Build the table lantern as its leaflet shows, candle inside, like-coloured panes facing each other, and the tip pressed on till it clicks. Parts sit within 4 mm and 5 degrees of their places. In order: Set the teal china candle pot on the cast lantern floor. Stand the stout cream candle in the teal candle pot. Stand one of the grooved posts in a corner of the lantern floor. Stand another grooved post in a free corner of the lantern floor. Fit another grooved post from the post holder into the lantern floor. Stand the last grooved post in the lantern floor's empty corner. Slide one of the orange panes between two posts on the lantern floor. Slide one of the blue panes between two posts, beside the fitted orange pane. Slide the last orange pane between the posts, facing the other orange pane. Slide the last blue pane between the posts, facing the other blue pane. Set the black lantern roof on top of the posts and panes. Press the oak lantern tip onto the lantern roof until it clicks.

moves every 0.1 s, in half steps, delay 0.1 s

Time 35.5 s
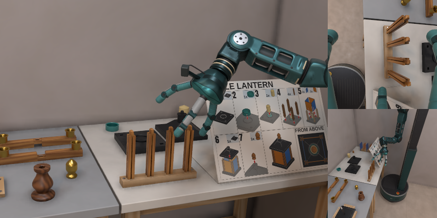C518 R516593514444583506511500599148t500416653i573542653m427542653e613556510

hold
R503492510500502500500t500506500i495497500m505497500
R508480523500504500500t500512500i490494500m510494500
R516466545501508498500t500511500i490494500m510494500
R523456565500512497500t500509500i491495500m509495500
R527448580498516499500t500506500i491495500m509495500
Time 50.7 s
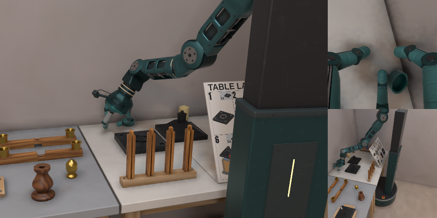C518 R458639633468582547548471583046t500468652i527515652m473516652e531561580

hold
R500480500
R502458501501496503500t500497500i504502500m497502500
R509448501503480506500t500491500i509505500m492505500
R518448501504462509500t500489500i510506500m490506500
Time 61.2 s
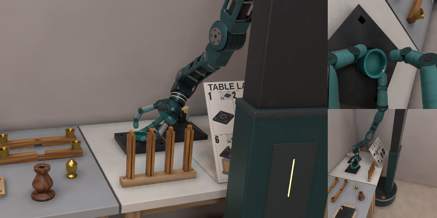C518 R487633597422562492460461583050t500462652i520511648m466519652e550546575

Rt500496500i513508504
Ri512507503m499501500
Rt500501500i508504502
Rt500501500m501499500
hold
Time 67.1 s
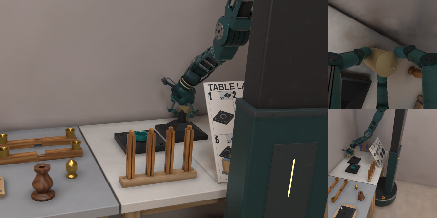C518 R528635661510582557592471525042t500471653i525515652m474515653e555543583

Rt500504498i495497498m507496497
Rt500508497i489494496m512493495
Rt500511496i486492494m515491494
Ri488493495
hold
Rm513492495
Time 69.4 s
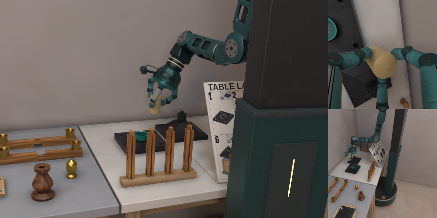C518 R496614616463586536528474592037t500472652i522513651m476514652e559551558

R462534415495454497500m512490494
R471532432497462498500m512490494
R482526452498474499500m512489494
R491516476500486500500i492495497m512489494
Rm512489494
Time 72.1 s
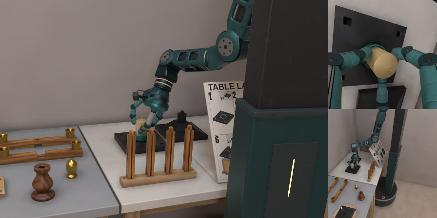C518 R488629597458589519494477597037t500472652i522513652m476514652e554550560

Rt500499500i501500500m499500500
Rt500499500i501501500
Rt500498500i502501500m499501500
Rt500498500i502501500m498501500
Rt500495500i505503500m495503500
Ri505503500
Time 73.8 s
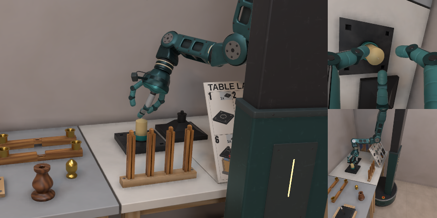C518 R487609593460589522507479598047t500469652i528516652m472516652e560552553

R481428422477538503500t500504500i497498500m504498500
R479436413472536500500i497498500
R481446407469534498500i497498500m504498499
R484456402469532493500i499500500m501500500
R487468397473534491500t500502499i498499499m503498499
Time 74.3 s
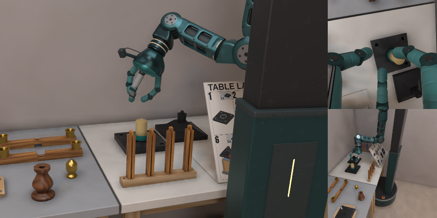C518 R483593570468594512539501592038t500473652i524514652m477513652e565553548

R491482393475534487500t500500501i500500501m499500500
R495492390478536487500t500500501i500500501
R497504391482536483500
R500514393484536479500
R503526397485534477500
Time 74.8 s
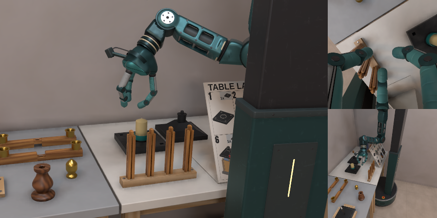C518 R482592541485599504567507574038t500473653i524514653m476514652e566553546

R506532404488532477500
R506532427492526482500
R507528453496518486500
R504516477
hold
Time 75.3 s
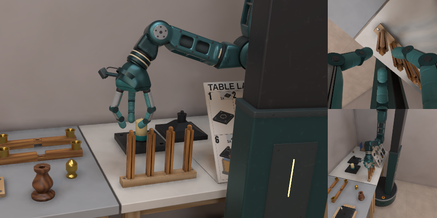C518 R484600524500600500581499559038t500473653i524514653m476514652e562552545

R502500501498500499500
hold
hold
R499518502
R499536506499502502500
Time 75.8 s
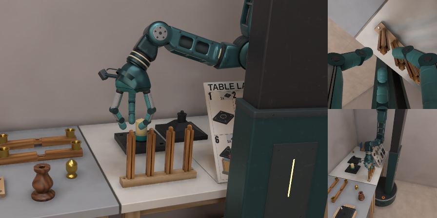C518 R484601524501600500581499559038t500473653i524514653m476514652e562552545

R500542504
R501540503
R500534500
R500526500
R500514500
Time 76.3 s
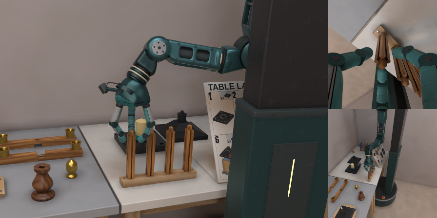C518 R484611525500600499582500558038t500473653i524514653m476514652e563553545

hold
hold
Rt500504500i497498500m502499501
Rt500506500i495497500m503498501
Rt500506499m504498500
Rt500506500i495497500m505497500
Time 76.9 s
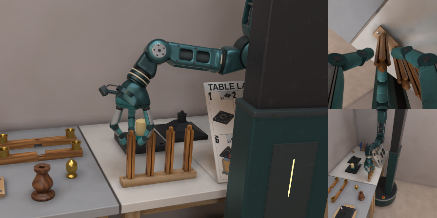C518 R484611525500600499582500558031t500477653i521512653m478513653e564553545

Rt500506500i495497500m505497500
Rt500505500i495497500m505497500
Rt500506500i495497500m505497500
Rt500502499i497498499m503498499
Rt500505497i493496496m507496496
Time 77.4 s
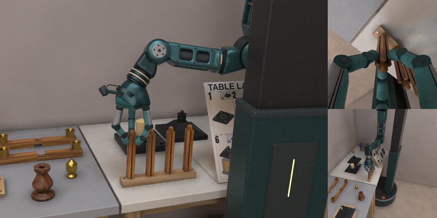C518 R484611525500600499582500558019t500484653i516509654m483510654e564553545

Rt500506496i492495495m508495495
Rt500506497
Rt500505498
hold
hold
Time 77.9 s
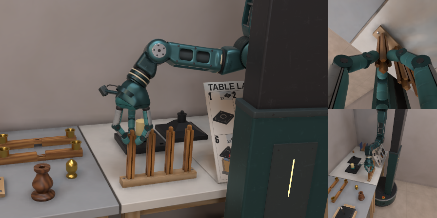C518 R484611525500600499582500558018t500484652i515509652m484510652e564553545

R500480500
R498458503
R492446521
R486446543501500498500
R480458574
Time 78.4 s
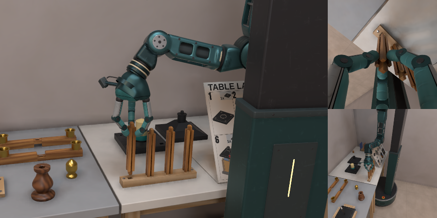C518 R483603528500600499582501558018t500484652i515509652m484510652e562552546

R477472598
R479484611
R482490613
R483496615
R484500614
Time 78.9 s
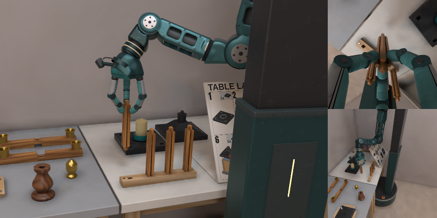C518 R478597554500600499582500558018t500484652i515509652m484510652e554551550

R485504612
R485508612
R485512612
R485516612
R487522608502498501500
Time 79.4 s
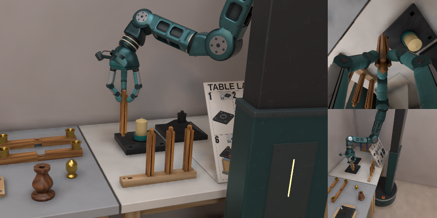C518 R473599584501600499582500558018t500484652i515509652m484510652e542547562

R488526602
R491528578
R495524553
R499516525
hold
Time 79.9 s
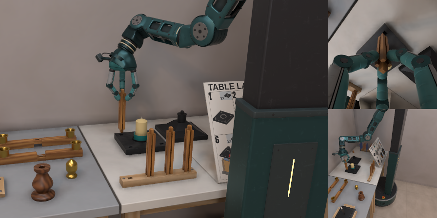C518 R471606605500600499581500559018t500484652i515509652m484510652e535541574

hold
hold
hold
R499504497500502500500
R499508495501504498500
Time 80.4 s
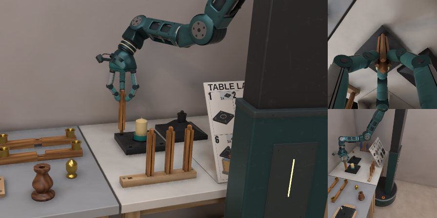C518 R471606605500600500581500558018t500484652i515509652m484510652e535541573

R499510495501504498500
R499510497
R501510498
R500510500
R500510500
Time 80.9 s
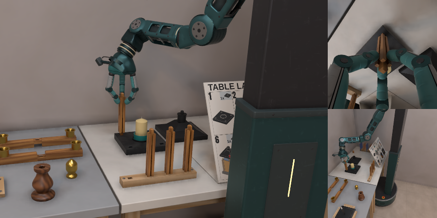C518 R470609604501600500582499557018t500484652i515509652m484510652e535542573

R500510500
R500510500
R500510500
hold
R500504500
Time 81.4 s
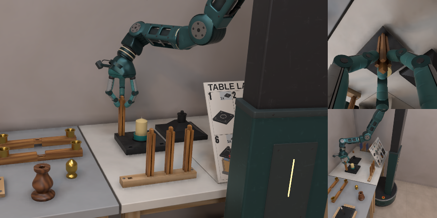C518 R470611604501600500582499557018t500485652i515509652m484509652e535541573

hold
hold
R500500500
hold
hold
hold
R500500500
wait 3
Ri493497497m506496497
Rt500502499i497498499m503498499
Rt500499500i501500500m501500500
Rm499500500
Rt500498500i501501500m499501500
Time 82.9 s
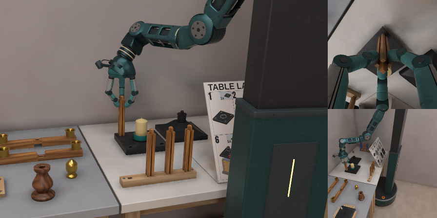C518 R470611604501600500582499557021t500483652i516509653m482510653e535541573

Rt500498500i502501500m498501500
Rt500497500i503502500m497502500
Rt500494500i504502500m496502500
Rm498501500
hold
hold
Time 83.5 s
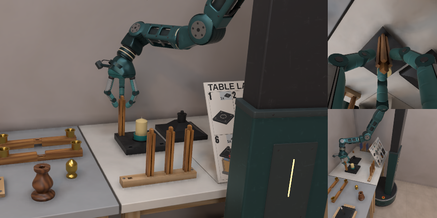C518 R470611604501600500582499557031t500476652i521512653m479512653e535541573

hold
R500482500
R501462498
R502446497
R504442489499500502500t500497500i502501500m498501500
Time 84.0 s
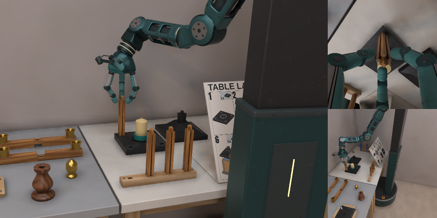C518 R470604604500600500582499557031t500476652i521512653m479512653e536542572

R512448463501500510500i503502500
R523460434500500519500t500497500m498501500
R533474413503500527500
R537480401504500533500
R542484397504498537500
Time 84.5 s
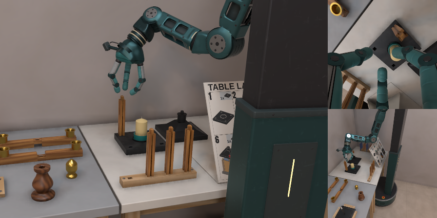C518 R476594587482598502581514557037t500473652i524514653m477513653e553551557

R543484400504498537500
R544486403503500530500
R544488403503500518500
R542496402500498500500
R536506403497498482500
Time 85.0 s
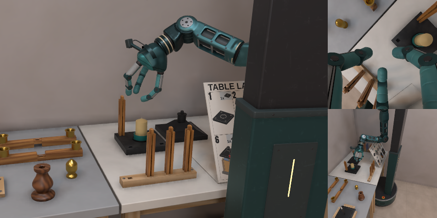C518 R487591561463593505576527558038t500473652i524514653m477513653e581551540

R532514403495498469500
R527520402494500464500
R524526405494500464500
R522528411494500466500
R517526431495500474500
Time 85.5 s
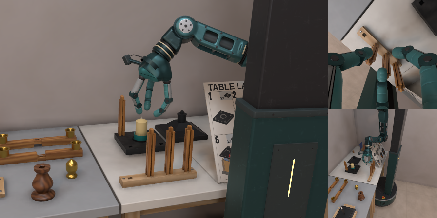C518 R495596536492600502581506558038t500473652i524514653m477513653e579552546

R513522454496500484500
R507514476498500492500
hold
hold
hold
